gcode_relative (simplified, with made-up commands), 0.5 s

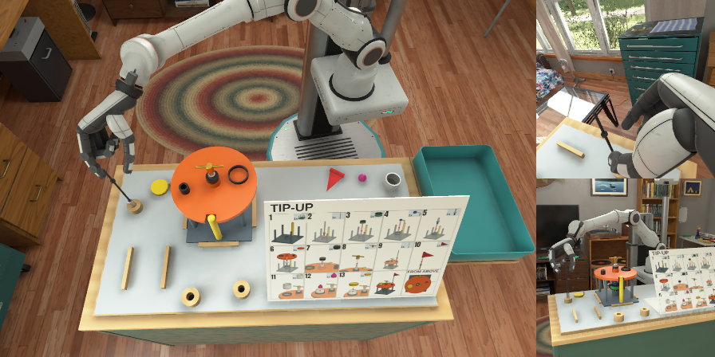R 414 -789 175, 70 0 -71, 0 -100 0, 24, tips 21 35 176, 21 98 178, 9 62 106, -14 57 94, -30 56 84. Camera 920 -484 892, -48 9 -87, 20 98 -1

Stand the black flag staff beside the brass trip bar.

G91 G1 X-0.3 Y0.3 Z-47.7 A0.0 B0.0 C0.0 S23.8
